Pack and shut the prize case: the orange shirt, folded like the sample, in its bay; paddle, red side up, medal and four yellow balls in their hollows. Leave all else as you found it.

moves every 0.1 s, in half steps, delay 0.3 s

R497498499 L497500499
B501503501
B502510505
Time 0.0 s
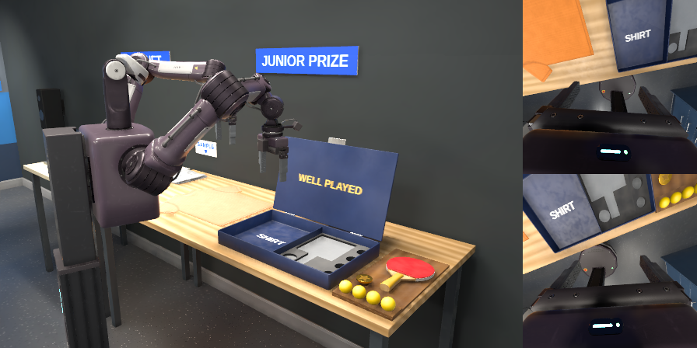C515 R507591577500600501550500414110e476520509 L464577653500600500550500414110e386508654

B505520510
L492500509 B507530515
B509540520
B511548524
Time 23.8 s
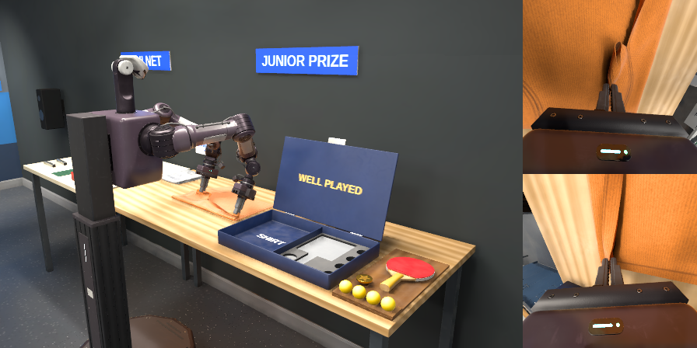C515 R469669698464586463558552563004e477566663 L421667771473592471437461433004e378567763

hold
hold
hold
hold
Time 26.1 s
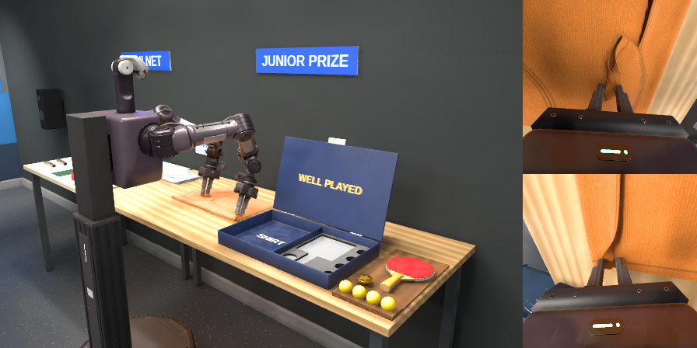C515 R473669702472591470562541567022e478564660 L425669776480595478434470431022e376567764

R519488521515500487500 L514492518510500491500
R519486519515500487500 L517490520511500488500
R517482520515500487500 L517486520511500488500
R517480520513500487500 L514482517510500491500
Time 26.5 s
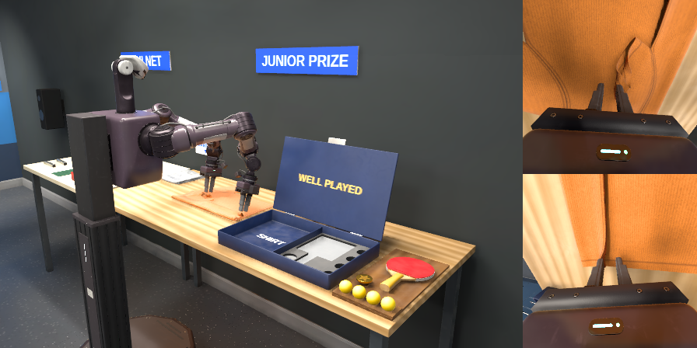C515 R478667706481596480565528570022e480562656 L429668780486598486433480429022e374565766

R515478520511500488500 L511478515508500493500e500500500
R515474520510500491514 L511476515506500494518
R514470518510500491500 L511472513506500494500
R514470517508500491500 L510468511506500494500
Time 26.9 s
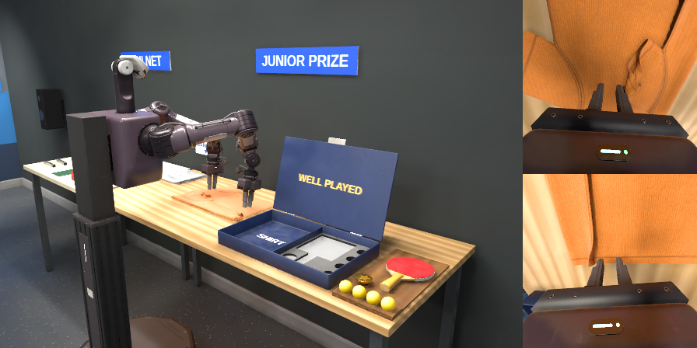C515 R482663711490599489568515572022e481559652 L433664784494600493432491428022e371563767

R511470515508500493500 L507466510507500496500
R511472515508500493500 L505468509505500496500
R508474512506500494500 L504470507504500494500
R506476511504500494500e495486504 L504474505
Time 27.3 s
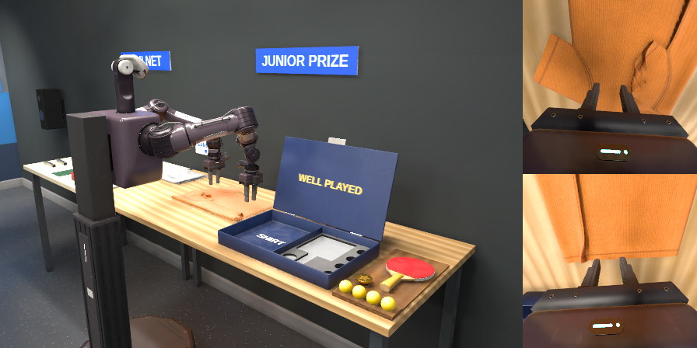C515 R485657715496600496568506573036e481556650 L436658787498600498431497427040e370560768

R502484506503500497500e496490506 L501486502
hold
L497498499
hold
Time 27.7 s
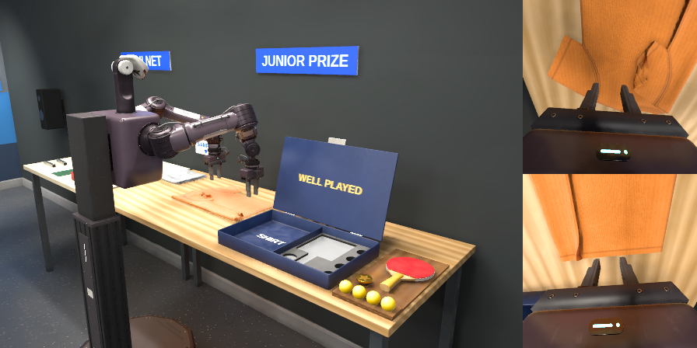C515 R487652718500600500568500573036e480553649 L437653788500600500431500427040e369557768

L497498499502500499500 B501500500
B506501500
B514502500
B524503500
B532505500
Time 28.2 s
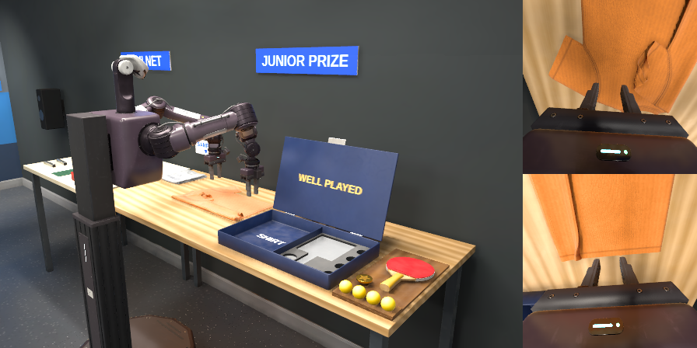C515 R487652718500600500568500573036e481553650 L437653789500600501431501427040e369557769

B537506501
B538506501
B535505500
B529504500
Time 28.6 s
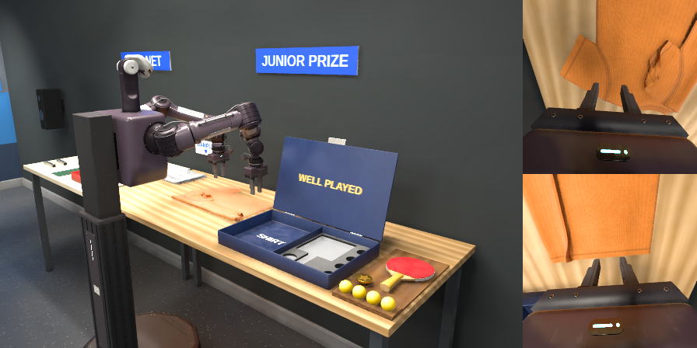C515 R494653727500600500568500573036e488553661 L444653798500600501431501427040e377558779

B522503500
B513502500
hold
R497498497
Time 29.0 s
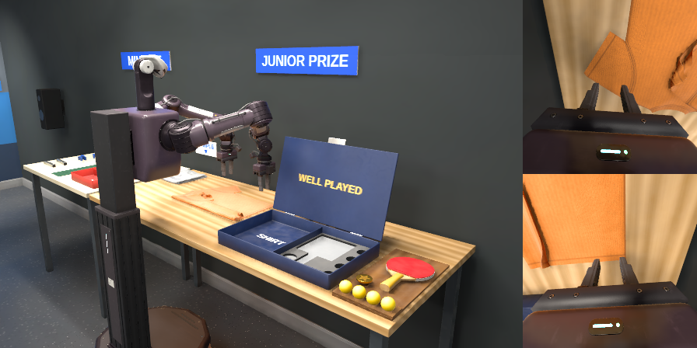C515 R502653740500600500568500573036e496553671 L453653811500600500431500427040e384557791

hold
hold
hold
hold
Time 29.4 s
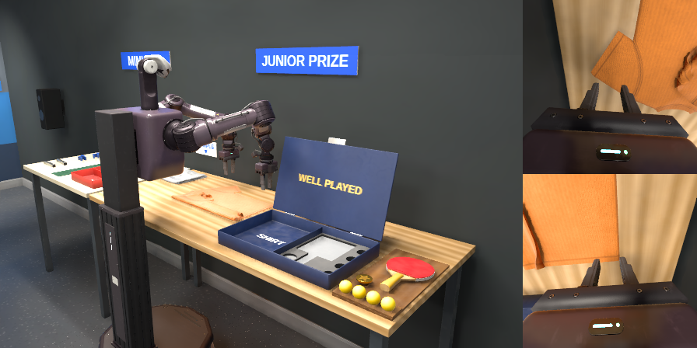C515 R503652741500600500568500573036e497553672 L453652812501600501431501427040e384557792

hold
hold
hold
hold
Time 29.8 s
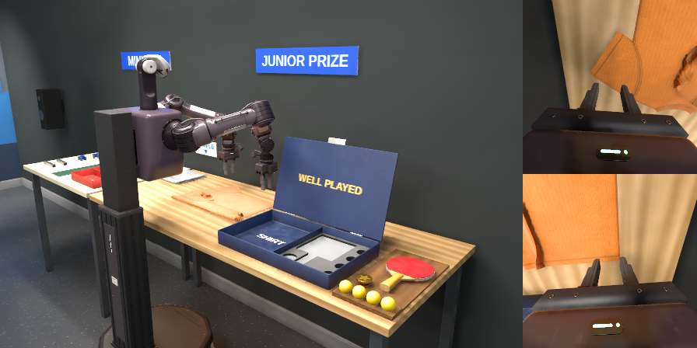C515 R504653741500600500568500573036e497553673 L454653812500600500431500427040e385557792

R499506498 L500506500500500500494
R501514497 L504516501
R504522494 L506522500
R504524492 L506522498
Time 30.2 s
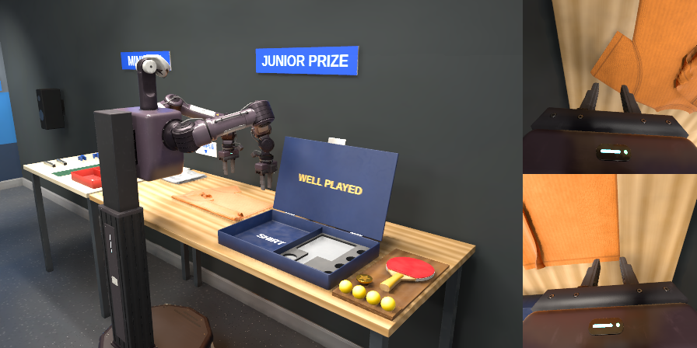C515 R503653741500600500568500573036e497554673 L454653812500600501431501427040e385558792

R504526492 L506524500
R504526494 L509526501
R504528494 L508530499
R504528492 L509528501
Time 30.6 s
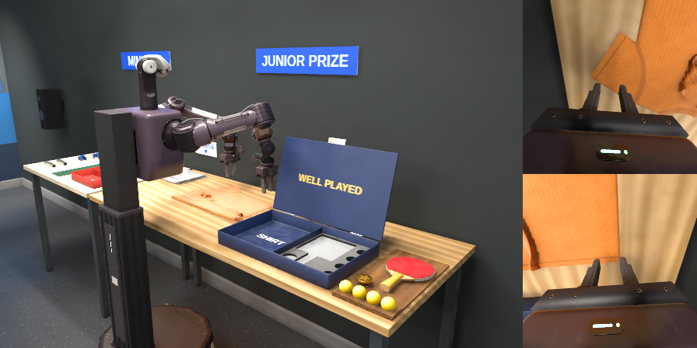C515 R505658740500600500568500573036e497556673 L455658812500600500431500427034e388561790

R504526492e504526501 L507526502
R504524492e504530501 L506524500
R504520494 L506520498
R503516495500502500500 L504516499e517530488
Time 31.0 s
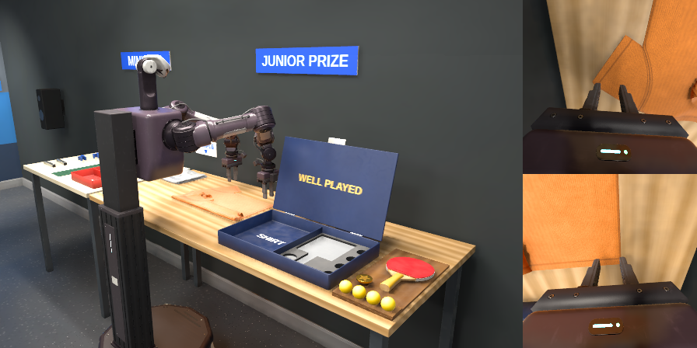C515 R506664739500600500568500573036e498561673 L458664813500600500431500427034e392566788

R499508498
L496502499
hold
hold
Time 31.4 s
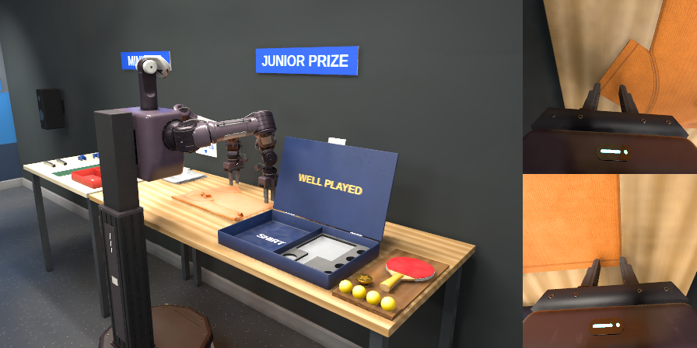C515 R507669738499600500569501573036e499564673 L460669813500600500431500427034e394571787

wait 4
R497496499
hold
R497498499
hold
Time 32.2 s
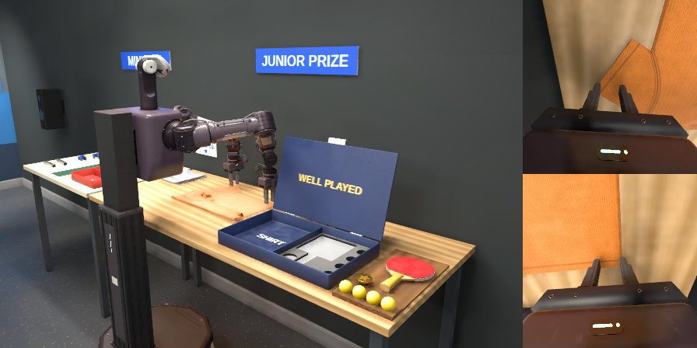C515 R507669738500600500569500573036e499563673 L460669813500600501431501427034e394571787

R497500499 L496500499
R497502499 L496504499
R497506499 L496506499
R497508499 L496508499
R497510499 L495508497
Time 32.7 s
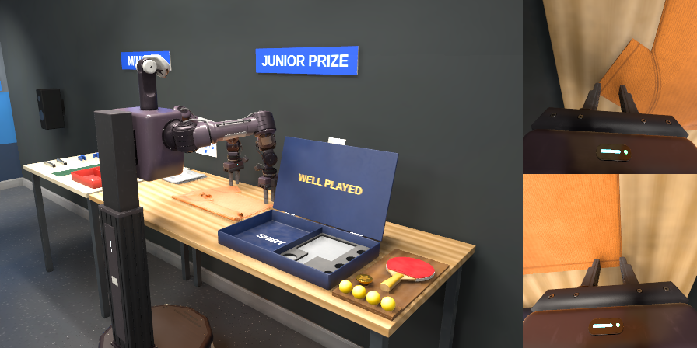C515 R507669738500600500569500573036e499564673 L460669813500600501431501427034e394571787

R497510499 L493510498
R497510499 L494510500
R497510499 L494510500
R497508499 L496508499
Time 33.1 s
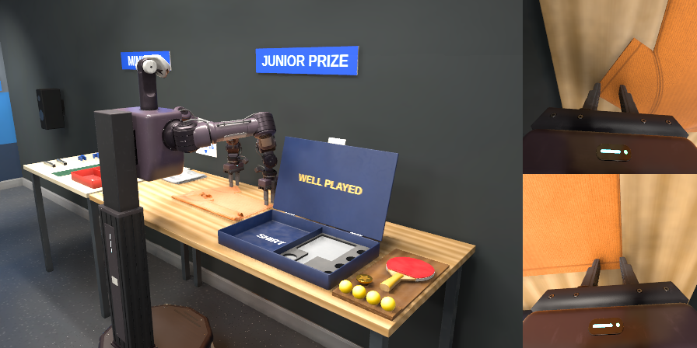C515 R507672738500600500569500573036e499565673 L460672813500600500431501427034e394572786

R497506499502500499497 L496506499
R497504499 L496504499
hold
R497504499498500501496
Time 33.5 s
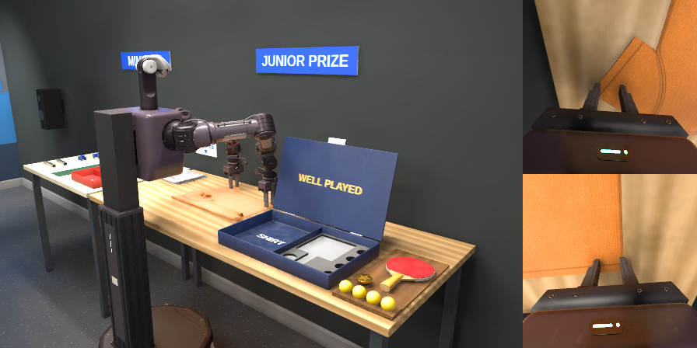C515 R507673738500600500569500573035e499566674 L459673814500600501431501427034e395574786

hold
hold
hold
hold
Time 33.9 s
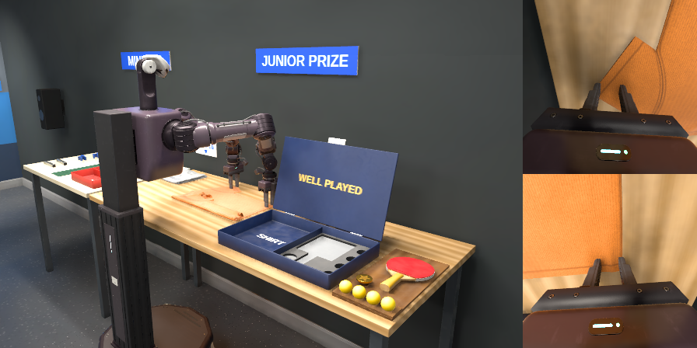C515 R507673738499600500569501573032e499566674 L459673814500600501431501427034e395574786

R497504499501500497497 L495504497498500501495
R495504497501500497493 L492504496498500501490
R494504496500500500500 L492504494500500500500
R494504494500500500496 L492504494500500500490
R493504492 L492504494500500500496
